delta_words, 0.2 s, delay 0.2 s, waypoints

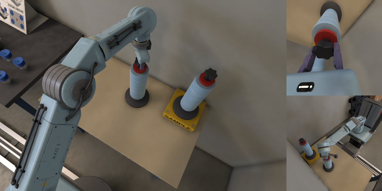R 23 574 486, 0 100 0, -25 0 97, 46. Camera 1648, 6 88 46, 100 -7 0

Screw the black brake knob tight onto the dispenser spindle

R right 11 away 1 cw 28 close 9
